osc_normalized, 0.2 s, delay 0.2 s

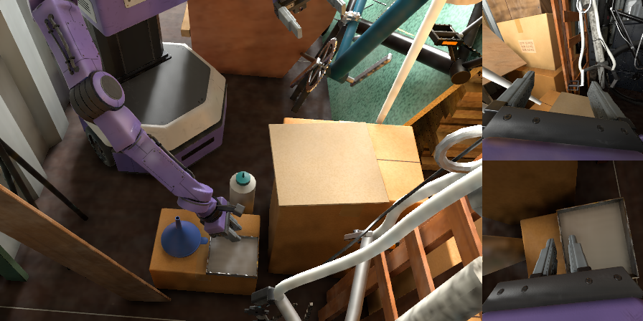R 596 -130 174, 36 35 -87, 70 -71 0, 24. L 547 127 743, 97 -24 -7, -25 -93 -28, 94. Camera 1017 -520 1289, -43 41 -80, 66 75 3

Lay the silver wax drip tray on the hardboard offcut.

[-0.002, 0.003, -0.029, 0.000, 0.000, 0.000, 0.49, 0.000, 0.000, 0.000, 0.000, 0.000, 0.000, -1.00]
